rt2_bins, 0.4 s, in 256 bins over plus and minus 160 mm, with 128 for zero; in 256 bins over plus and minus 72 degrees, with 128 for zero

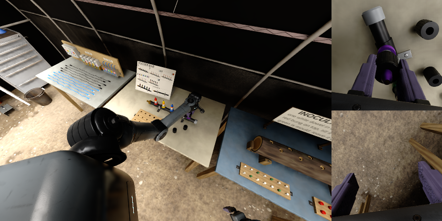R 468 -164 925, 0 0 -100, 0 100 0, 94. L 527 508 932, 0 0 -100, -97 -25 0, 33. Base. Head 73 55. Camera 180 69 1720, 16 55 -82, 96 -29 0

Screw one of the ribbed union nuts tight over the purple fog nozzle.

0 128 128 128 128 128 128 0 128 128 128 128 128 43 180 128 128 128 128 128
